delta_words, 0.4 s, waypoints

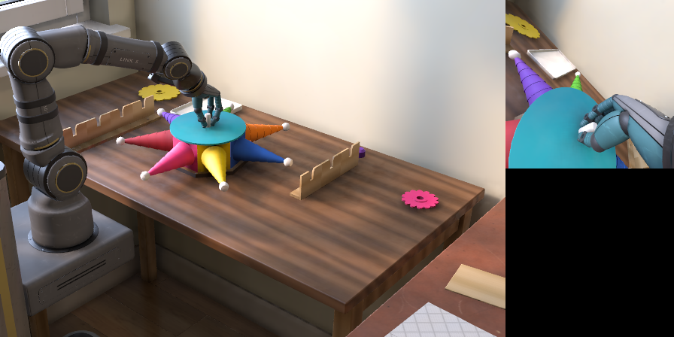R -98 745 1653, 2 100 4, 65 -4 76, 5, tips 12 29 104, 20 46 105, 5 48 105. Base. Camera 844, 0 46 89, 100 -1 0

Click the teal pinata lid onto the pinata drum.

R up 2 tipaway 0 close 5t500515495i498492497m500492496 B500500500
